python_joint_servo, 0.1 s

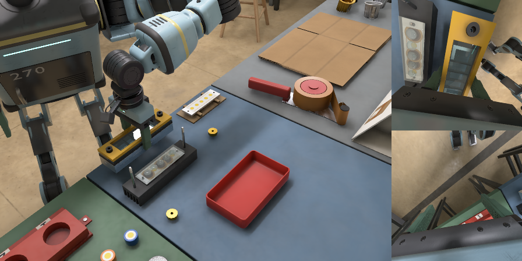R joints 140 47 -85 127 -71 96 -98, 394 -177 157, 0 0 -100, 0 100 0, 110. L joints 141 41 -108 119 -81 78 11, 445 163 57, -1 0 -100, -91 -43 1, 58. Torso joints 297. Base. Camera 1181 37 715, -70 27 -66, 40 91 -5
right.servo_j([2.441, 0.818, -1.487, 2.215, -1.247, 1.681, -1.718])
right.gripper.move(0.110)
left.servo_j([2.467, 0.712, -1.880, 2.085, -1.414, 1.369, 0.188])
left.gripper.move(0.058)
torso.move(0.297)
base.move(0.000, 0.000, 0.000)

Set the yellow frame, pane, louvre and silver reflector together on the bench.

right.servo_j([2.440, 0.819, -1.488, 2.217, -1.249, 1.680, -1.718])
left.servo_j([2.435, 0.705, -1.914, 2.085, -1.461, 1.329, 0.199])
left.gripper.move(0.048)
torso.move(0.298)
